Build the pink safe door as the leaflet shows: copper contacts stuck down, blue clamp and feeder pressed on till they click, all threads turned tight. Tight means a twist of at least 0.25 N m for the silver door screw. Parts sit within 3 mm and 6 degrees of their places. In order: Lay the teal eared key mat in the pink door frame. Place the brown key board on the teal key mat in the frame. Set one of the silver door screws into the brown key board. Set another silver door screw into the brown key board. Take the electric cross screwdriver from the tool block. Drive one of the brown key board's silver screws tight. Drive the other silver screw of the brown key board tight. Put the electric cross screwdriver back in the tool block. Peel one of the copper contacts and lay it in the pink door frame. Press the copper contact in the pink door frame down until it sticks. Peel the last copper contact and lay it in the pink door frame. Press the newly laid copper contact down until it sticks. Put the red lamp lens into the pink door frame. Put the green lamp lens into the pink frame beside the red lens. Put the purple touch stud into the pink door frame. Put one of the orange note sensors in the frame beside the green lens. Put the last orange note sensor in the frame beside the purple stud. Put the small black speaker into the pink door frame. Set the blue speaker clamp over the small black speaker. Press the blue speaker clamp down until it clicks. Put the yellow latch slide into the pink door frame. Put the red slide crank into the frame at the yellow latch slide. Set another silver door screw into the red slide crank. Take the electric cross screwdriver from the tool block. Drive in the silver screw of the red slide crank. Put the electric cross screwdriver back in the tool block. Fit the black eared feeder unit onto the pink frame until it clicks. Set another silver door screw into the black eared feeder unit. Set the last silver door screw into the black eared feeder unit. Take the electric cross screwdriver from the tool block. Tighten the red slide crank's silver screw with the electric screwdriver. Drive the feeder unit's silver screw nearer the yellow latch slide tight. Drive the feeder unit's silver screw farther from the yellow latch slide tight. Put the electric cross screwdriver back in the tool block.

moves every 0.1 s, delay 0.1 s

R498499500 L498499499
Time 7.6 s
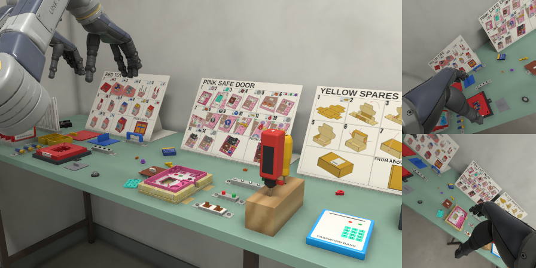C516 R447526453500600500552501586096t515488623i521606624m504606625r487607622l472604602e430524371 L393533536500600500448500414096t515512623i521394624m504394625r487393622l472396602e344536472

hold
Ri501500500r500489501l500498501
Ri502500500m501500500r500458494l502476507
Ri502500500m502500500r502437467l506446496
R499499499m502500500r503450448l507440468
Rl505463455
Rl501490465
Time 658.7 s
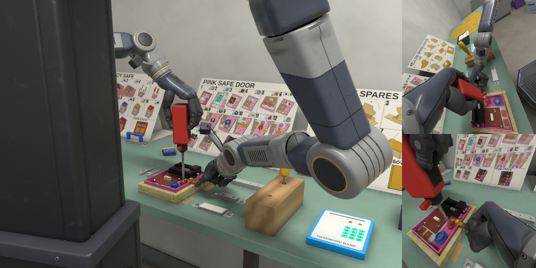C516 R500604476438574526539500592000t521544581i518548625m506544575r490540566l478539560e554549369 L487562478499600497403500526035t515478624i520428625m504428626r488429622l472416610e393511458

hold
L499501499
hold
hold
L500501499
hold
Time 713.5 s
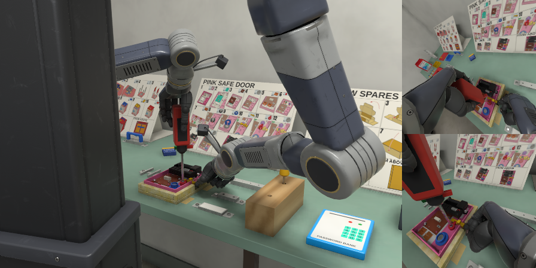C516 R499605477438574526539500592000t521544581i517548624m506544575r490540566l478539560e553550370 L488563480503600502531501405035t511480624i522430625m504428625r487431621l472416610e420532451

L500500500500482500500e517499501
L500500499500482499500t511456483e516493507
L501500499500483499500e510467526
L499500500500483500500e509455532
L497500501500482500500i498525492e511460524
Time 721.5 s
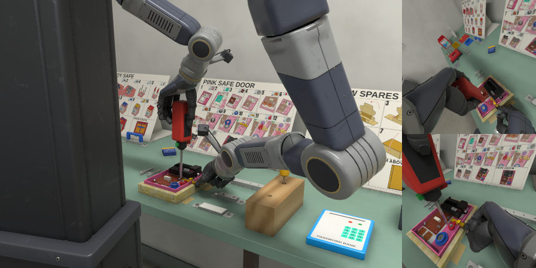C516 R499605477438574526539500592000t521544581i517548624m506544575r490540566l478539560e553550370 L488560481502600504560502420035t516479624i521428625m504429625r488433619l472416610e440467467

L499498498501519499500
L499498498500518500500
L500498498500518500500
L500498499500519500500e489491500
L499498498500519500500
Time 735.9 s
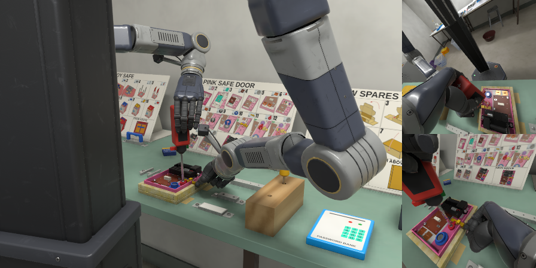C516 R499605477438574526539500592000t521544581i517548624m506544575r490540566l478539560e553550370 L487563479491600500506500600033t527477624i518426626m503432625r488439618l472416610e434504466

L497503500
L497501500
L497500500
L497499500
L497498500501499500500
L498498499501494500500e494499501
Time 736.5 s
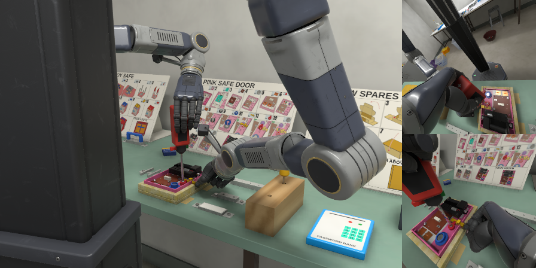C516 R499605477438574526539500592000t521544581i517548624m506544575r490540566l478539560e553550370 L487563479491600500505500600033t526477624i519426626m503431625r488439618l472416610e433505466

L498499499501490501500t484459482m502507498r501504499
L498499499501489501500
L499499499501489500500i500527491
L500499498500488500500
L500499498500488500500t490458481i500526492m501510497
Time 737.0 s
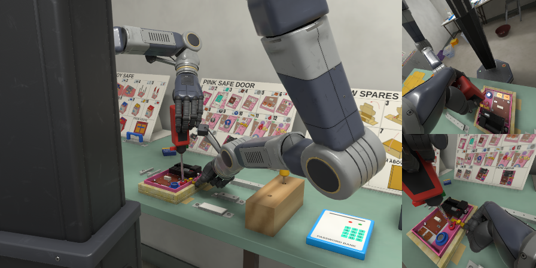C516 R499605477438574526539500592000t521544581i517548624m506544575r490540566l478539560e553550370 L486563479491600498482500598035t518478625i521427626m504429626r488435619l472416610e427507466

L500499499501488501500e490501500
L500499499501488501500t493458482i500524493r502509497
L500499499500487500500
L500499499500487500500t497458483i499522494r501509497
L500499499500487500500
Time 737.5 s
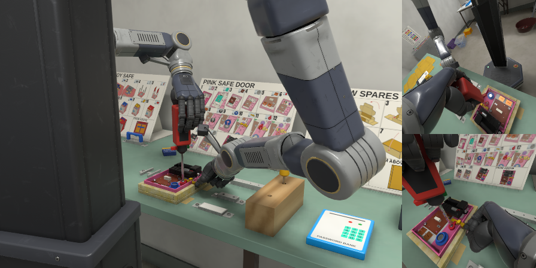C516 R499605477438574526539500592000t521544581i517548624m506544575r490540566l478539560e553550370 L487563479491600496458500591035t509479624i522430626m506428626r488431620l472416610e420510465

L500499499500487500500t503458483i498520494r501510497
L499499498500487500500
L499499498501487500500t509458484i498518494m499512496e487504497
L500499499501487500500
L500499499500487500500t511458484r501511496
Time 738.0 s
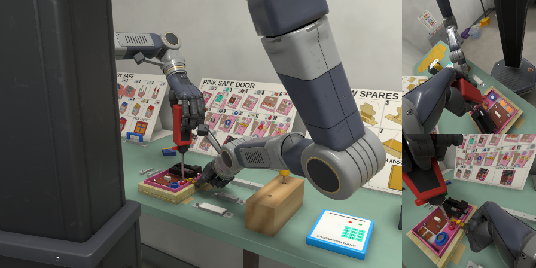C516 R499605477438574526539500592000t521544581i517548624m506544575r490540566l478539560e553550370 L487563478492600494436500577035t506479623i522431626m506427626r488429620l472416610e412513463

L500499499500486500500
L500499499500486500500t512458483
L500499499500486500500t514458484r500510497e487503496
L500499500501489500500t517458484i498517495m498513496
Lt520458484m498514496
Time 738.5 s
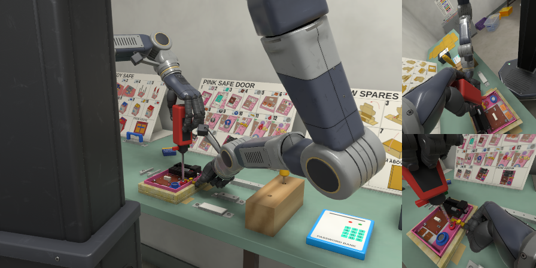C516 R499605477438574526539500592000t521544581i517548624m506544575r490540566l478539560e553550370 L487563478494600492420500560034t501478623i523432625m506426626r488428620l472416610e406515460

hold
L500499500500498500500t523458484m498515496
Lt524457483r501509497
L500499499501493500500t525457482i497518494m497516495
L500499499501487500500t526457482
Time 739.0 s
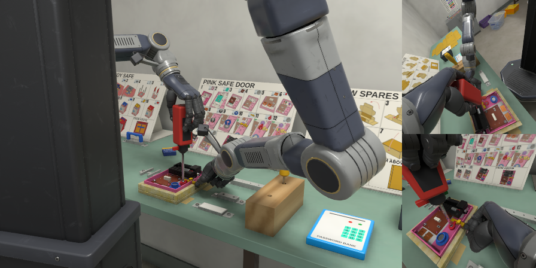C516 R499605477438574526539500592000t521544581i517548624m506544575r490540566l478539560e553550370 L487563478494600492418500557034t502478623i523432625m506426626r488430619l472416610e405515460

L500499499500483500500
L500499500500481500500
L500500500501480500500
L500500500501480500500
L500499500501480500500t526456481r501508498e486504492
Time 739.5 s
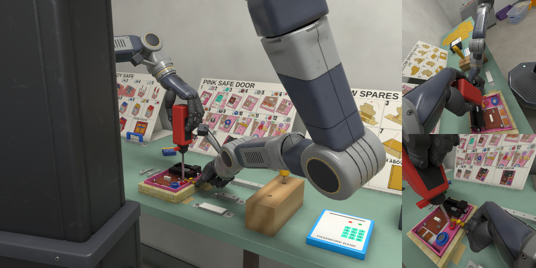C516 R499605477438574526539500592000t521544581i517548624m506544575r490540566l478539560e553550370 L487563478496600491406500533034t503478623i522431625m506426626r487431619l472416610e399519456

L500499500501481500500
L499500499500481500500
L500500499500481500500t522457481i498521493r501508498
L500499498500481500500
L500499498500481500500
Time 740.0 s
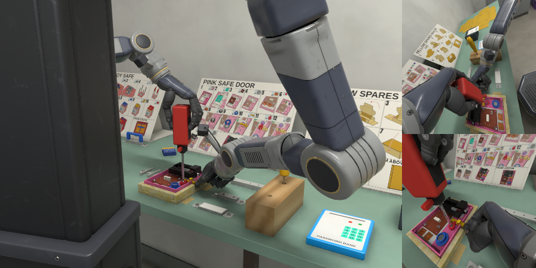C516 R499605477438574526539500592000t521544581i517547624m506544575r490540566l478539560e553550370 L488563479500600490400500499035t513478624i522429626m504427626r487435619l472416610e393522452

L500500498500482501500i498524493m499515496r501506498e492502494
L500500498501482501500
L500499498500486501500t514457481i498525492m500514496r501506498
hold
hold
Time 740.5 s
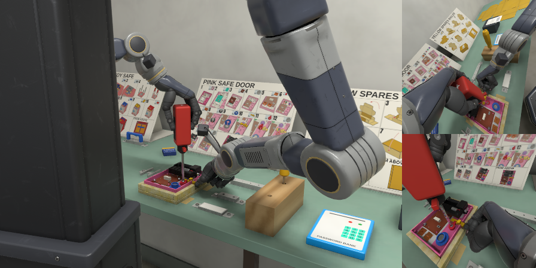C516 R499605477438574526539500592000t521544581i517548624m506544575r490540566l478539560e553550370 L488563479502600491403500475035t519478624i521427626m503428626r488439618l472416610e391524449

Lt509458482i499526492m500512496
hold
hold
L499500498500494501500t507459482
L499500498500486501500
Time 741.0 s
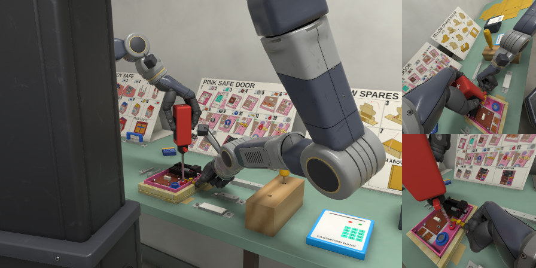C516 R499605477438574526539500592000t521544581i517548624m506544575r490540566l478539560e553550370 L488563479502600491403500475035t520478624i520427626m503428625r488440617l472416610e390524448

L499500498500481501500t506459482
L499500499500480501500
L499500499500481501500t505459483
L499500499500481501500e503505497
L500500500500481501500t504459483
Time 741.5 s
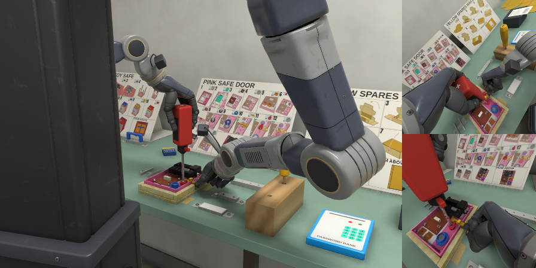C516 R499605477438574526539500592000t521544581i517548624m506544575r490540566l478539560e553550370 L488563479505600492416500446035t520478624i520427626m503428625r487440617l472416610e390528445

L500499500500481501500
L500499499500480501500t503459483r501503500
L500499500500481501500
L499499499499481500500
L499499499499481500500t501459483r501503499
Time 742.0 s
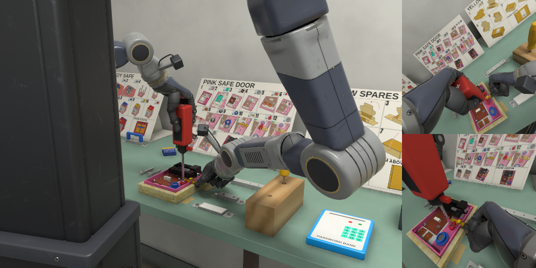C516 R499605477438574526539500592000t521544581i517548624m506544575r490540566l478539560e553550370 L488563480507600495440500420035t520478624i519427626m503429625r487441618l472416610e395533442

L500500499500482501500e513505502
L500500499500482501500
L500499499499486500500t500459483i501527492
hold
L500499498500499501500
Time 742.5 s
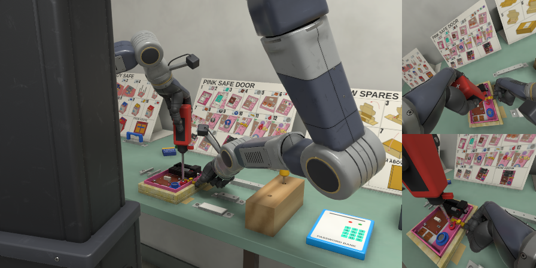C516 R499605477438574526539500592000t521544581i517548624m506544575r490540566l478539560e553550370 L488563480509600496466500406035t519478624i521427626m503429625r487441618l472416610e400536442

L499499498t499459482m501512496
hold
R500499499
R500499500 Lt499459483
hold
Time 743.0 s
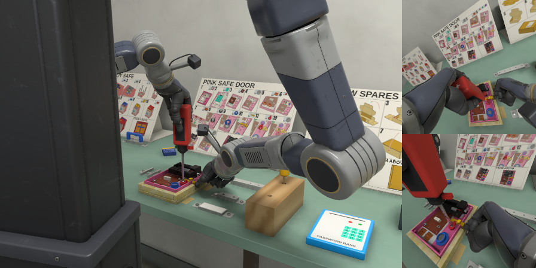C516 R499605477438574526539500592000t521544581i517547624m506544575r490540566l478539560e553550370 L488563480508600497466500406035t518478624i521427626m504428625r487440618l472416610e400536442

R499499500i500501500
hold
R499499500
R499499500
R498499500
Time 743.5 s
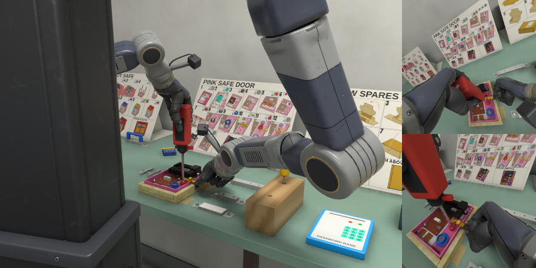C516 R499605478438574526539500592000t521544581i518545624m506544575r490540566l478539560e553550371 L488563480508600497466500406035t517478624i522427626m504428625r487439618l472416610e400536442

Lt499459483m500513496r502504499
hold
hold
L499500500499493500500
Ri499504501 L499500500499486500500
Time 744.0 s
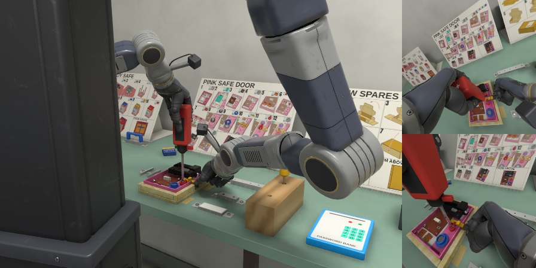C516 R498605478438574526539500592000t521543581i518545624m506544575r490540566l478539560e552550371 L488563480508600497470500405035t517478624i522427626m504428626r488439619l472416610e401536442

L499500499500484500500
L499500499500484500500e513501503
Ri499505502 L499500499500483500500
L499500499500483500500
Ri499505502 L500500499500484500500t498459483
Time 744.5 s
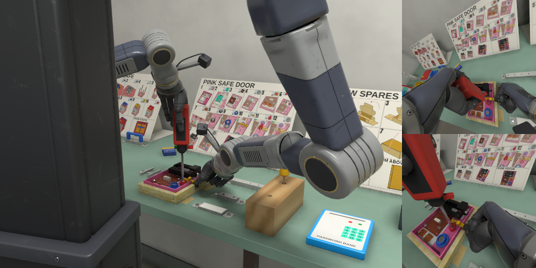C516 R498605478438574526539500592000t521544581i517547624m506544575r490540566l478539560e552550371 L487563480509600500501500400035t516478624i522427626m504428626r488439619l472416610e409537443

Ri499505502 L500500499500484500500
R500500499 L499500499500484500500
Ri499505501 L499500499500484500500e515499504
L499500500500483500500
Ri499505501 L500500500500483500500
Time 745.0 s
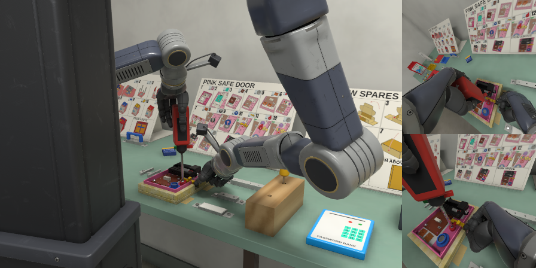C516 R498605478438574526539500592000t521544581i517547624m506544575r490540566l478539560e552550371 L487563480508600503531500405035t514478624i522428626m504427626r488438619l472416610e418537445

Ri499506502 L500500499500484500500
Ri499507502 L500500499500485500500
Ri499506502 L499500499500491499500t502459483m500515495
hold
L499500500500500500500
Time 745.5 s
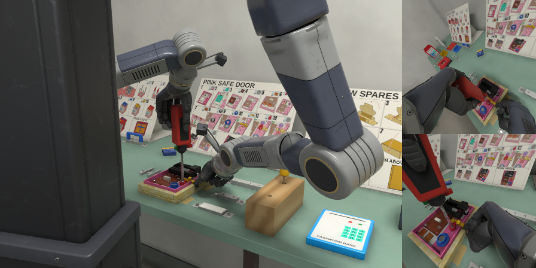C516 R498605478438574526539500592000t521544581i517548625m506544575r490540566l478539560e552550371 L487563480508600504550500413035t514478624i522428626m504427626r488438619l472416610e424537445

hold
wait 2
L500500499
R500501499i499506502
L500500499500501500500
L500500499500507500500
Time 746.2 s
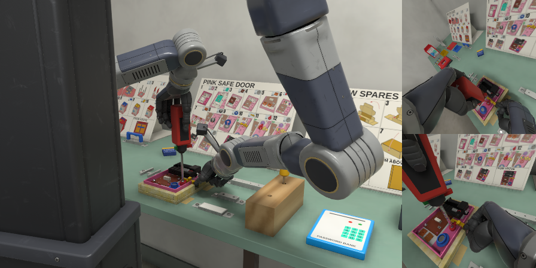C516 R498605477438574526539500592000t521544581i517548625m506544575r490540566l478539560e552550370 L487563480507600504550500413035t514478624i522428626m504427626r488438619l472416610e424537445

L500500499500514499500t503459483e485500500
L500500500500517499500
L500500500500518500500
L500500499500518500500
Ri499505501 L500500499500518499500
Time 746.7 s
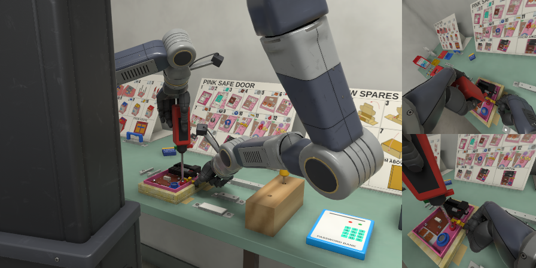C516 R498605477438574526539500592000t521544581i517548625m506544575r490540566l478539560e552550370 L488563480508600502524500403035t515478624i522428626m504427626r488438619l472416610e415538444

L499500499500517499500e481499497
L499500499500517500500
R500500499 L500500498499518500500
Ri499507502 L500500498499518500500
L500500499500517500500
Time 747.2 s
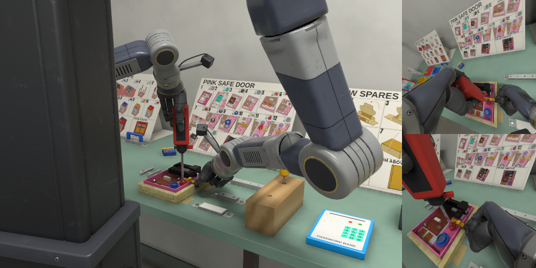C516 R498605477438574526539500592000t521544581i517548624m506544575r490540566l478539560e552550370 L488563480508600499491499400035t515478624i522428626m504427626r488438619l472416610e406537443

L500500499500517499500e483496499
Ri499506501 L500500499500518499500
L499500499500518500500
L500500499499517500500
L500500499499517500500
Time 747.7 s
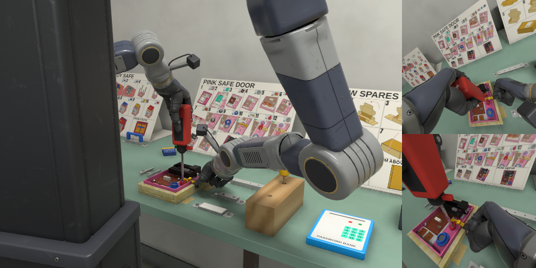C516 R498605477438574526539500592000t521544581i517548625m506544575r490540566l478539560e552550370 L488563480508600496459500409035t515478624i522428626m504427626r488438619l472416610e398535442

L500500498500518500500
Ri499507502 L499500498500518500500e487491503
L499500499499517500500
L499500499499517500500
Ri499506501 L500500499499518500500
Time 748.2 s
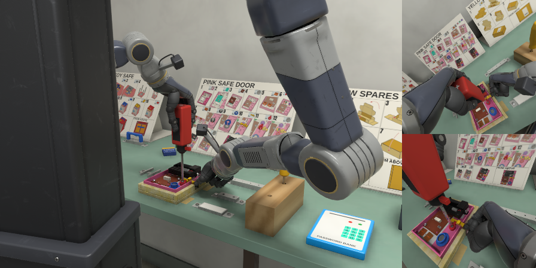C516 R498605477438574526539500592000t521544581i517548625m506544575r490540566l478539560e552550370 L488563479506600494429500430035t515478624i522428626m504428626r488438619l472416610e392530444

L500500498499518500500e493488507
L499500498500517500500
L499500498500517500500t502459483i497527491
Ri499507501 L499500498499518500500
L500500499499517501500
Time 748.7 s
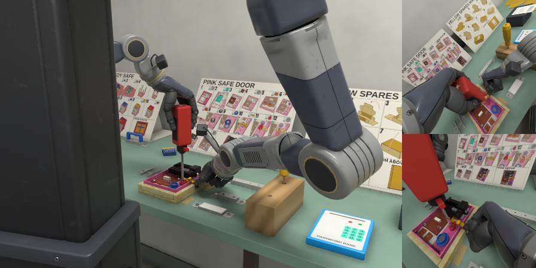C516 R498605477438574526539500592000t521544581i517548624m506544575r490540566l478539560e552550370 L487563479504600492411500454035t517478624i520428626m504428626r488440618l472416610e389525447

Ri499508502 L500500499500510501500i500526492
L500499499500504500500
Lt497458483m501512496
Ri498509502
L499500499
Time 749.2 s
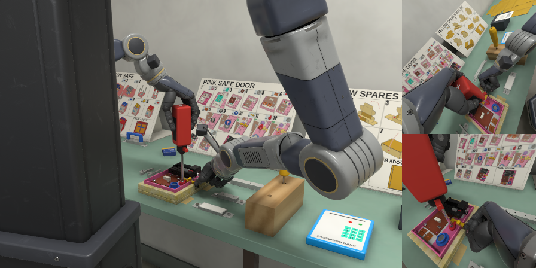C516 R498605477438574526539500592000t521544581i517548625m506544575r490540566l478539560e552550370 L488563479503600491406500466035t519478624i519428626m504429625r488441618l472416610e390524448

L499501499
Ri498509502 L500502499
L500503499t496458483
Ri498509502 L499504499
Ri498509502 L499505499
Lt495458483r502502500
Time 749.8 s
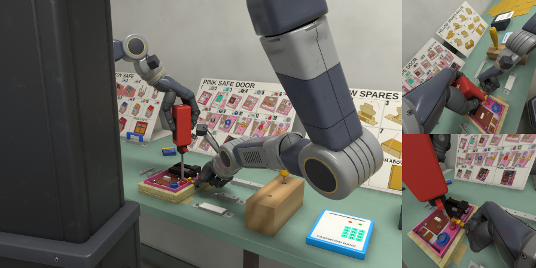C516 R498605477438574526539500592000t521544581i517549625m506544575r490540566l478539560e552550370 L488563479504600492406501466035t518478624i519428626m504429625r488441618l472416610e390524448

Ri498509502
hold
Lt493459482i501527491
L500505498t490459482i501528491m501513496r501499501
Ri498510502 Lt487460482i501530491r501495502
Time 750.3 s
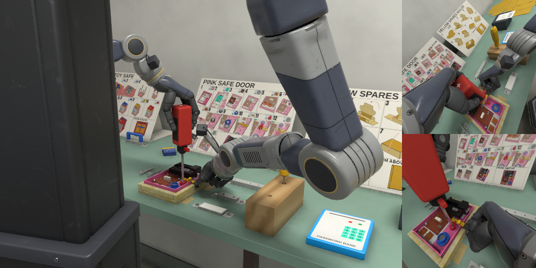C516 R498605477438574526539500592000t521544581i517549625m506544575r490540566l478539560e552550370 L487563479504600492407501464033t525477624i519426626m503430625r488444617l472416610e389525447

Lt485460482r501493503
hold
hold
hold
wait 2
R502500500 Lr501496502
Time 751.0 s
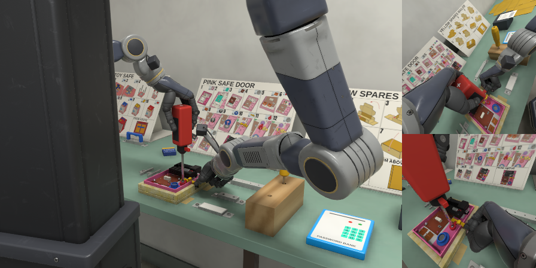C516 R498605477438574526539500592000t521544581i517549625m506544575r490540566l478539560e552550370 L488563479504600492407501464034t522477624i519426626m504429625r488442618l472416610e389525447

R503500499i498510502
R505500497
R506500496
hold
hold
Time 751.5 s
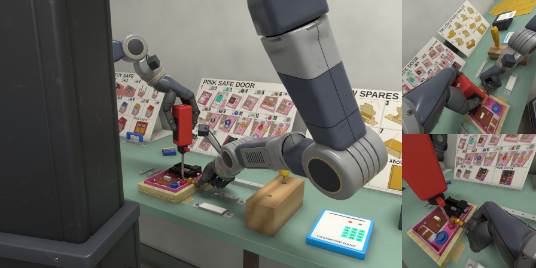C516 R500605476438574526539500592000t521544581i516552626m506544575r490540566l478539560e553549369 L488563479504600492407501464034t522476624i519426626m504429625r488443618l472416610e390525447

hold
Ri499507501 L499504498499500501500
Ri499506501 L499503498499497501500e500498501
L499501498499495501500
Ri499505501 L499500498499493501500
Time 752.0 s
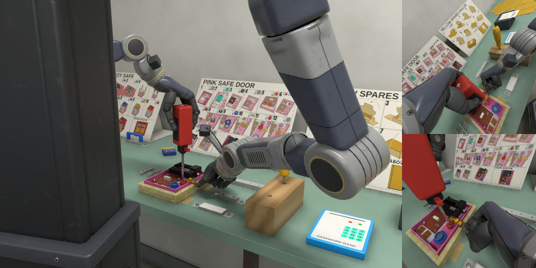C516 R500605476438574526539500592000t521544581i517552626m506544575r490540566l478539560e554549369 L488563479504600492409500458034t520476624i519426626m504428626r488441619l472416610e389524447

L499498499500493501500
L499497499500493501500t490461482r502500500
Ri499505501 L500497499499493500500
Ri499504500 L500496499499492500500i501529491m501516495r502503500
L499496499500491501500
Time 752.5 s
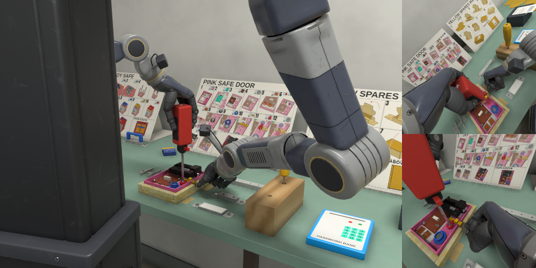C516 R500605476438574526539500592000t521544581i517551626m506544575r490540566l478539560e554549369 L488563479505600492416500445035t515477624i520427626m504427626r487438619l472416610e390527446

L500497498500490500500i499527491r502505499
L500498498499490500500r502504499
L500498498499489501500t498459483i498524492
Ri500502500 L500498498500489501500r502507498e505503501
Ri500498500 L500498498500489500500
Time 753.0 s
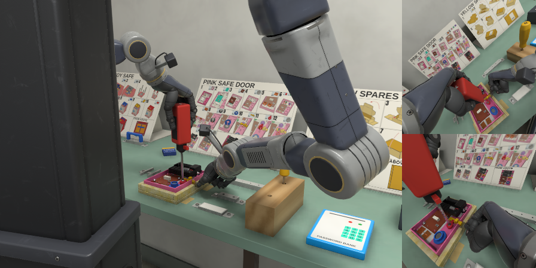C516 R500605476438574526539500592000t521544581i517550625m506544575r490540566l478539560e554549369 L488562480506600494432500427035t507478623i523430626m506427626r488435621l472416610e392530444

L499498499499488500500t505459484i497522493
Ri500499500 L500498499499488500500
L500498498499488501500t510458484i497520493m498516494
L500498499500488501500
R501500499 L500498499500488500500t511458484i498521493r502509497e508502502
